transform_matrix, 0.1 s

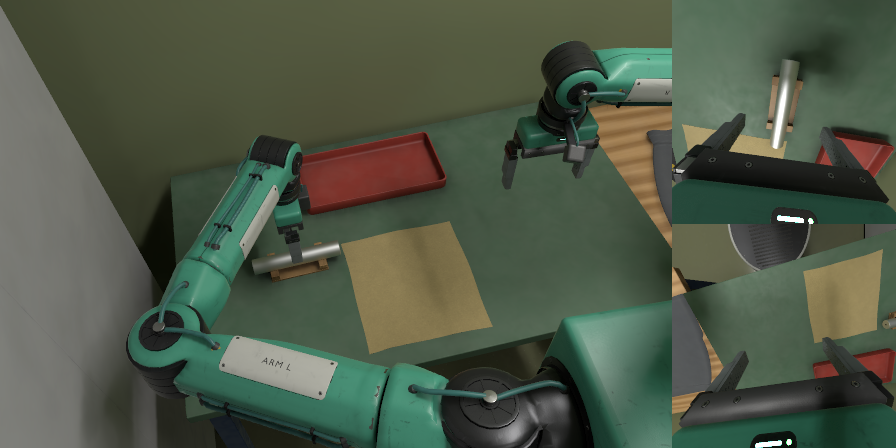R 501 14 276, 0 0 -100, 0 100 0, 110. L 589 449 109, 0 -1 -100, 100 8 0, 110. Base. Camera -129 402 1050, 61 -3 -79, -14 -99 -7
right matrix: -1.000 0.000 -0.002 0.501 0.000 1.000 -0.002 0.014 0.002 -0.002 -1.000 0.276; gripper: 0.110
left matrix: -0.077 0.997 -0.001 0.589 0.997 0.077 -0.007 0.449 -0.007 -0.001 -1.000 0.109; gripper: 0.110
base: 0.000 0.000 0.000

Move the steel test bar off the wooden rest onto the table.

right matrix: -1.000 0.000 -0.001 0.501 0.000 1.000 -0.001 0.014 0.001 -0.001 -1.000 0.276
left matrix: -0.087 0.996 -0.002 0.587 0.996 0.087 -0.004 0.449 -0.004 -0.003 -1.000 0.082; gripper: 0.070
